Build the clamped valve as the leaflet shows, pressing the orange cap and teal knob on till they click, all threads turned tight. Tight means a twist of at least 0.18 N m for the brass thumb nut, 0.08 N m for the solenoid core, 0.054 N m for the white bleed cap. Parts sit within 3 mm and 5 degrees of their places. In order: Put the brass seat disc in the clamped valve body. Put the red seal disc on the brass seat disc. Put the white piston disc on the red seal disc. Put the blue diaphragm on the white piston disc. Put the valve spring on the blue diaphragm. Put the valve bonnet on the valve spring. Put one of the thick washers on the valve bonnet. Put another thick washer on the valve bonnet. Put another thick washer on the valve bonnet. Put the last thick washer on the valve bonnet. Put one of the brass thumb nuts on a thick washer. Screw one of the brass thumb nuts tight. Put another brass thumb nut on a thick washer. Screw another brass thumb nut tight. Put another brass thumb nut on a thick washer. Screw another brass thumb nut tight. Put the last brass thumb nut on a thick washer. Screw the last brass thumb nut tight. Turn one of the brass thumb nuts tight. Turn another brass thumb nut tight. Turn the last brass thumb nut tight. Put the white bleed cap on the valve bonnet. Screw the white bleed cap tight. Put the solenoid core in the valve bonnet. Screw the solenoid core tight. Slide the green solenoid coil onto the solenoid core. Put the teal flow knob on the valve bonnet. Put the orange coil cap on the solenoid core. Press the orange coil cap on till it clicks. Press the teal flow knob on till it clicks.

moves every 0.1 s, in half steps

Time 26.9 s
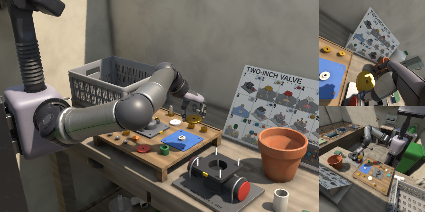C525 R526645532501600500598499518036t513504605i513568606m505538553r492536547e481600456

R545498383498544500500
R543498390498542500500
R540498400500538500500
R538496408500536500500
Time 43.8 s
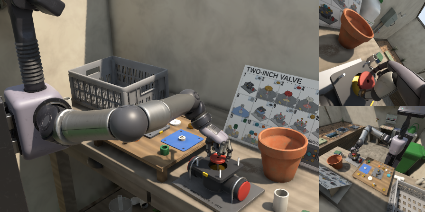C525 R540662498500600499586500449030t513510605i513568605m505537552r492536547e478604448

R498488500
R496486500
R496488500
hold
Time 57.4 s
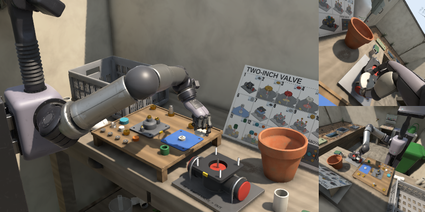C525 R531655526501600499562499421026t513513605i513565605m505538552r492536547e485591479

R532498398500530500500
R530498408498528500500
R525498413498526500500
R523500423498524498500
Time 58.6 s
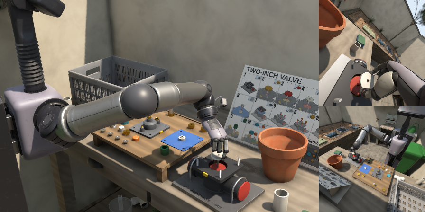C525 R540660498500600498537498407026t513513605i513565605m505538552r492536547e484597465

R498506502
hold
hold
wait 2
R496500502
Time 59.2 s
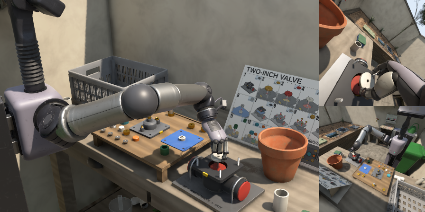C525 R540661498500600498537498407026t513513605i513565605m505538552r492536547e484597465

R496504502
R496508502
R496512502
R498514502
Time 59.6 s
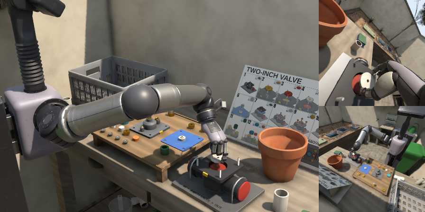C525 R540662498500600498537498407026t513513605i513565605m505538552r492536547e484598465

R498514500
R498514500
R498514500
R498514502
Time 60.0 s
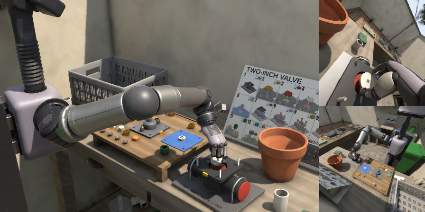C525 R540665498500600498537498407026t513513605i513565605m505538552r492536547e485599465

R498514502
R498514502
R498514500
R498514500
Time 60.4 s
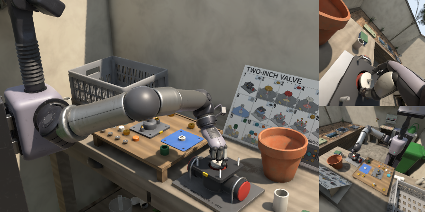C525 R540667498500600498537498407026t513513605i513565605m505538552r492536547e485599466

R498512500
hold
hold
R498502502
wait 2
R498500502
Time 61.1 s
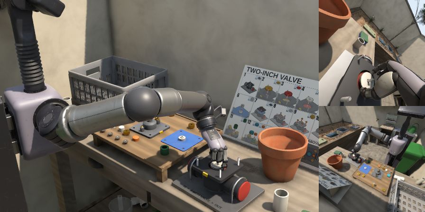C525 R540668498500600498537498407025t513513604i513565605m505538552r492536547e485600466

R498498502t500509499i501491499
Rt500503500i500497500
Rt500499500i500501500
Rt500498500i500502500
Rt500496500i500504500
Rt499494500i500505500
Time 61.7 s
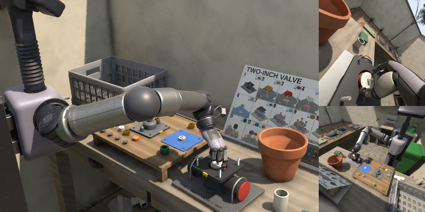C525 R540668498500600498537498407026t514513604i513566605m505538552r492536547e485600466

Rt499492500i500507500m500499504r500499504
Rt499491500i500508500m500498506
Rt498489500i500509500m500499507r500499504
Rt498488499i500510500m500500506r500499505
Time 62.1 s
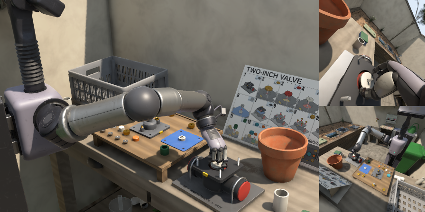C525 R540668498500600498537498407026t514513604i513567605m505536558r492535551e485600466

Rt498487499i500511500
Rt497486499i500512500r500499503
Rt497486500i500513500m500500501r500500502
Rt497485500i500514500m500500501
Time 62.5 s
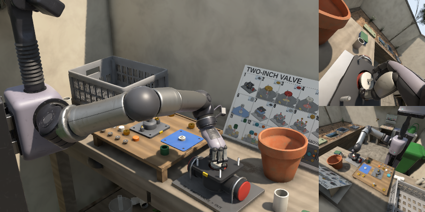C525 R540668498500600498537498407028t514512604i513568605m505537562r492534555e485600466

Rt496484499i500515499
Rt496483499i500516499
Rt496482498i500517498
Rt496481498i500518497
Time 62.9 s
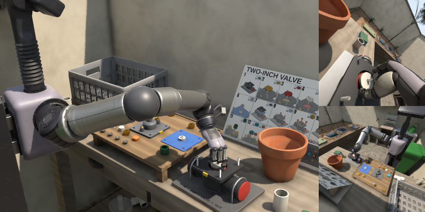C525 R540667498500600498537498407028t514512605i513568606m505537562r492534556e485600466

Rt495480498i500519497
Rt495479498i500520497
R498504502t495479497
R496498506i500496501
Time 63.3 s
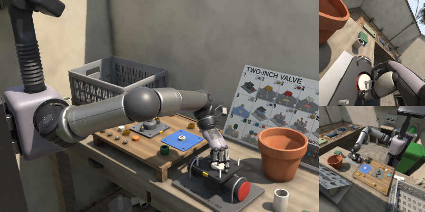C525 R541667497500600498537498407041t513507605i512586603m505537562r492534556e485600465

R494490508i500488502
R493478510t496485497i500487502
R494466508t497488497
R496450502t502508501
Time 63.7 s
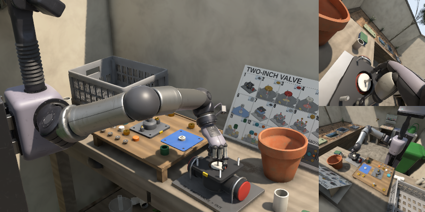C525 R540665499500600498537498407049t509493602i512573605m505537562r492534556e485599466

R498440498t503512503
R498442498t503511503
R498450500
R498468502t501503500
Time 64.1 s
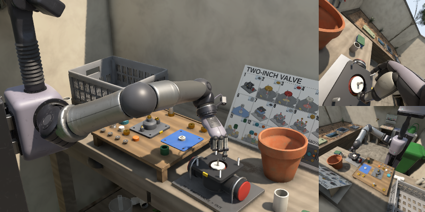C525 R540657498500600498537498407037t512505605i512573606m505537562r492534556e483596465

R498482502
hold
hold
hold
hold
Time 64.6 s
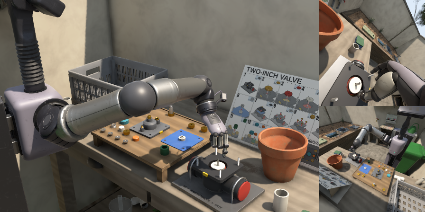C525 R540655498500600498537498407036t513506604i512573606m505537562r492534556e483595465

Rt500498500i500502500
Rt500493500i500508500
Rt500487500i500513499
Rt500486499i501514498
Rt500490498
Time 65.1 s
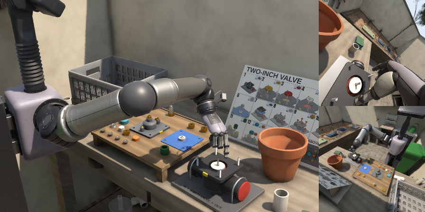C525 R540655498500600498537498407056t513493604i513587604m505537562r492534556e483595465

Ri500504499
hold
hold
Rt500499500
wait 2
